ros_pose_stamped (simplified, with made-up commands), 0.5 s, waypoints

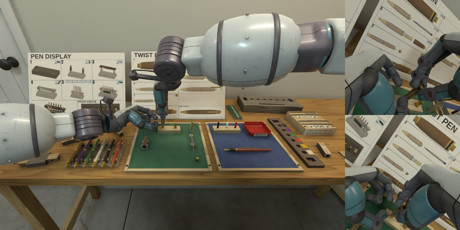R 805 39 91, -1 1 -100, 99 11 0, 3, tips 22 45 153, 34 68 154, 9 69 154. L 808 61 45, 7 -91 -40, -99 -13 10, 13, tips 24 -34 134, 26 -81 136, 8 -54 93. Base. Head 0 32. Camera 268 0 419, 85 0 -53, 0 -100 0
right_pose: {position: {x: 0.8051, y: 0.0389, z: 0.0910}, orientation: {x: -0.666, y: -0.746, z: 0.000, w: 0.004}}
right_gripper: {position: 0.0028}
right_thumb: {thumb_x: 0.0217, thumb_y: 0.0453, thumb_z: 0.1526}
right_index: {index_x: 0.0337, index_y: 0.0683, index_z: 0.1543}
right_middle: {middle_x: 0.0086, middle_y: 0.0685, middle_z: 0.1538}
left_pose: {position: {x: 0.8084, y: 0.0611, z: 0.0450}, orientation: {x: 0.647, y: -0.532, z: 0.380, w: 0.392}}
left_gripper: {position: 0.0132}
left_thumb: {thumb_x: 0.0240, thumb_y: -0.0344, thumb_z: 0.1337}
left_index: {index_x: 0.0260, index_y: -0.0814, index_z: 0.1356}
left_middle: {middle_x: 0.0084, middle_y: -0.0545, middle_z: 0.0926}
base: {forward: 0.0000, left: 0.0000, turn_left: 0.000}
head: {pan: 0.003, tilt: 0.564}

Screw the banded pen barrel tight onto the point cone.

right_pose: {position: {x: 0.8066, y: 0.0419, z: 0.0870}, orientation: {x: -0.964, y: -0.267, z: -0.001, w: -0.004}}
right_gripper: {position: 0.0000}
right_thumb: {thumb_x: 0.0227, thumb_y: 0.0546, thumb_z: 0.1498}
right_index: {index_x: 0.0324, index_y: 0.0641, index_z: 0.1525}
right_middle: {middle_x: 0.0086, middle_y: 0.0654, middle_z: 0.1528}
left_pose: {position: {x: 0.8085, y: 0.0616, z: 0.0449}, orientation: {x: 0.647, y: -0.532, z: 0.380, w: 0.392}}
left_gripper: {position: 0.0135}
left_thumb: {thumb_x: 0.0240, thumb_y: -0.0345, thumb_z: 0.1337}
left_index: {index_x: 0.0261, index_y: -0.0808, index_z: 0.1355}
left_middle: {middle_x: 0.0084, middle_y: -0.0540, middle_z: 0.0919}
base: {forward: -0.0001, left: 0.0001, turn_left: 0.000}
head: {pan: 0.003, tilt: 0.565}
